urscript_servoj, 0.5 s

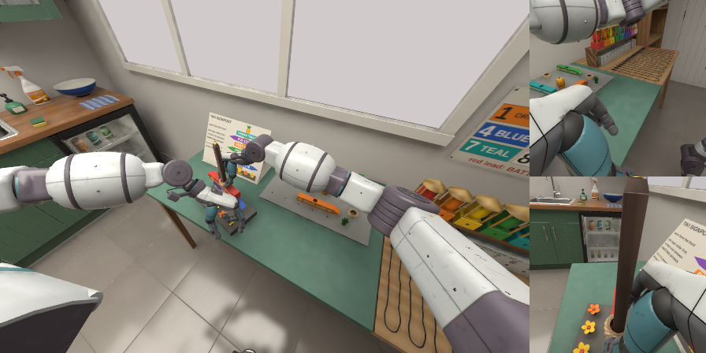R joints 74 10 -78 84 71 -49 28, 616 307 186, -34 30 -89, 67 74 0, 24, tips 22 27 153, 22 88 155, 9 56 79. L joints 74 75 -89 124 114 -46 -24, 389 198 189, -44 -23 -87, -47 88 1, 35, tips 21 -20 153, 21 -96 154, 9 -55 93. Torso joints 549. Base. Head 12 46. Camera 133 17 750, 68 15 -71, 22 -98 0
servoj([1.2901, 0.1793, -1.3651, 1.4640, 1.2351, -0.8575, 0.4920]) # right
rq_move(203) # right
set_thumb([0.022, 0.027, 0.153]) # right
set_index([0.022, 0.088, 0.155]) # right
set_middle([0.009, 0.056, 0.079]) # right
servoj([1.2950, 1.3152, -1.5485, 2.1582, 1.9822, -0.8078, -0.4144]) # left
rq_move(180) # left
set_thumb([0.021, -0.020, 0.153]) # left
set_index([0.021, -0.096, 0.154]) # left
set_middle([0.009, -0.055, 0.093]) # left
set_torso([0.549])
set_base([0.000, 0.000, 0.0000])
set_head([0.2177, 0.7954])

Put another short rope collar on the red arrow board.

servoj([1.3075, 0.2009, -1.3424, 1.4622, 1.2727, -0.8777, 0.4629]) # right
rq_move(189) # right
set_thumb([0.023, 0.021, 0.153]) # right
set_index([0.021, 0.094, 0.155]) # right
set_middle([0.009, 0.055, 0.081]) # right
servoj([1.2959, 1.3145, -1.5483, 2.1587, 1.9809, -0.8080, -0.4122]) # left
rq_move(179) # left
set_head([0.2166, 0.7953])
